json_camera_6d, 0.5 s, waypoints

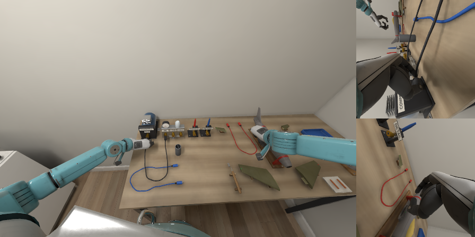R 407 109 601, 48 51 72, -22 -72 66, 8, tips 18 31 106, 18 64 107, 6 43 74. L -185 142 714, 1 2 100, -100 6 1, 0, tips 18 -36 106, 19 -54 108, 7 -45 64. Base. Head 12 44. Camera 639, 0 -72 -70
{"right": {"position": [0.407, 0.109, 0.601], "rotation": [-0.849, 0.476, 0.229, -0.225, -0.718, 0.658], "gripper": 0.008, "thumb": [0.018, 0.031, 0.106], "index": [0.018, 0.064, 0.107], "middle": [0.006, 0.043, 0.074]}, "left": {"position": [-0.185, 0.142, 0.714], "rotation": [0.058, 0.998, -0.017, -0.998, 0.058, 0.011], "gripper": 0.000, "thumb": [0.018, -0.036, 0.106], "index": [0.019, -0.054, 0.108], "middle": [0.007, -0.045, 0.064]}, "base": [0.000, 0.000, 0.000], "head": [0.210, 0.769]}

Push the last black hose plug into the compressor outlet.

{"right": {"position": [0.407, 0.108, 0.601], "rotation": [-0.849, 0.476, 0.229, -0.225, -0.718, 0.659], "gripper": 0.008, "thumb": [0.018, 0.030, 0.106], "index": [0.017, 0.064, 0.108], "middle": [0.006, 0.043, 0.075]}, "left": {"position": [-0.189, 0.130, 0.723], "rotation": [-0.015, 1.000, -0.018, -0.996, -0.013, 0.083], "gripper": 0.000, "thumb": [0.019, -0.052, 0.097], "index": [0.022, -0.039, 0.098], "middle": [0.006, -0.045, 0.063]}, "base": [0.000, 0.000, 0.000], "head": [0.210, 0.769]}
